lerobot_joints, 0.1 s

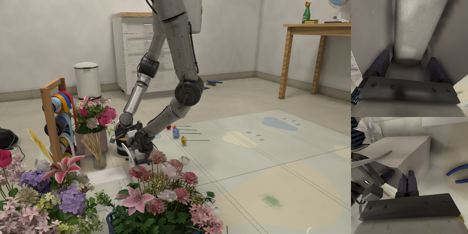R joints 22 14 -89 52 89 -41 -9, 222 -40 130, -37 47 -80, 37 -72 -59, 2. L joints -19 -9 -15 63 -18 -49 141, 152 77 96, -1 1 -100, -89 -46 0, 86. Torso joints 9. Base. Camera -52 1120 735, 6 -94 -34, -100 -6 -1
{"right_j1.pos": 22.0, "right_j2.pos": 14.0, "right_j3.pos": -89.2, "right_j4.pos": 51.8, "right_j5.pos": 89.4, "right_j6.pos": -40.9, "right_j7.pos": -9.0, "right_grip.pos": 2, "left_j1.pos": -18.6, "left_j2.pos": -8.5, "left_j3.pos": -14.6, "left_j4.pos": 63.3, "left_j5.pos": -17.6, "left_j6.pos": -48.9, "left_j7.pos": 140.6, "left_grip.pos": 92, "t1.pos": 9.3, "forward.pos": 0.0, "left.pos": 0.0, "turn_left.pos": 0.0}

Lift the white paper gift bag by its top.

{"right_j1.pos": 21.8, "right_j2.pos": 13.6, "right_j3.pos": -89.1, "right_j4.pos": 51.0, "right_j5.pos": 89.4, "right_j6.pos": -40.7, "right_j7.pos": -9.3, "right_grip.pos": 0, "left_j1.pos": -18.8, "left_j2.pos": -8.4, "left_j3.pos": -14.6, "left_j4.pos": 63.6, "left_j5.pos": -17.5, "left_j6.pos": -49.0, "left_j7.pos": 140.5, "left_grip.pos": 92, "t1.pos": 8.9, "forward.pos": 0.0, "left.pos": 0.0, "turn_left.pos": 0.0}
